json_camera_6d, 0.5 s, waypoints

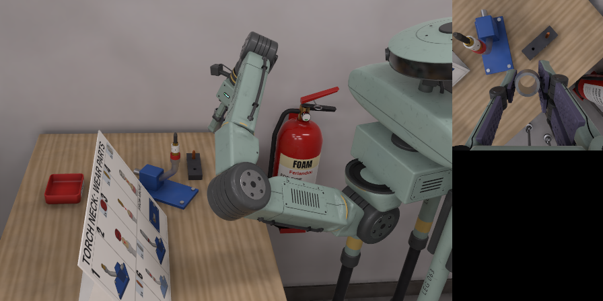R -20 -73 1326, -38 63 68, 58 -41 71, 28. Base. Camera 863, 6 -84 -54
{"arm": {"position": [-0.020, -0.073, 1.326], "rotation": [-0.719, -0.664, 0.204, 0.579, -0.409, 0.705], "gripper": 0.028}, "base": [0.000, 0.000, 0.000]}

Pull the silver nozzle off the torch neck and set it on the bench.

{"arm": {"position": [-0.023, 0.029, 1.392], "rotation": [-0.721, -0.659, 0.212, 0.583, -0.412, 0.701], "gripper": 0.019}, "base": [0.000, 0.000, 0.000]}
